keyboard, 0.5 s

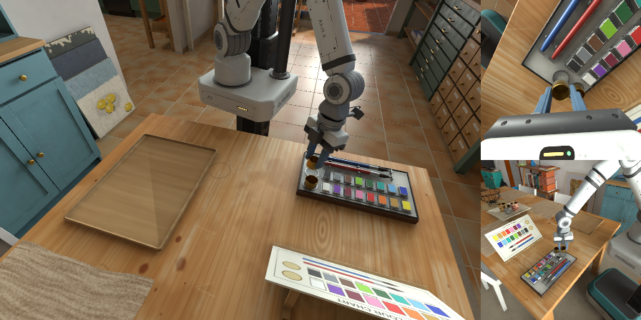R 221 494 511, -9 99 -5, 46 0 -89, 34. Camera 574, 1 70 72, 100 -1 0

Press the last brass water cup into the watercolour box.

> d4 f13 w1 x34
